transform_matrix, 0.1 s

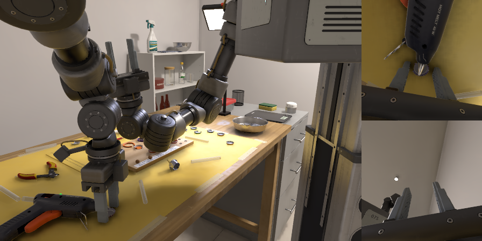R 433 -89 356, 9 11 99, 85 52 -13, 43. L 444 83 14, 0 0 -100, -18 -98 0, 45. Base. Camera 291 580 357, -1 -96 -28, -100 1 0
right matrix: 0.525 0.846 0.091 0.433 -0.850 0.516 0.107 -0.089 0.043 -0.134 0.990 0.356; gripper: 0.043
left matrix: 0.983 -0.183 0.004 0.444 -0.183 -0.983 0.001 0.083 0.003 -0.002 -1.000 0.014; gripper: 0.045
base: 0.000 0.000 0.000

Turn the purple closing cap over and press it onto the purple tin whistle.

right matrix: 0.525 0.846 0.092 0.433 -0.850 0.516 0.107 -0.088 0.043 -0.134 0.990 0.356
left matrix: 0.983 -0.183 0.004 0.444 -0.183 -0.983 0.001 0.083 0.004 -0.001 -1.000 0.013; gripper: 0.027
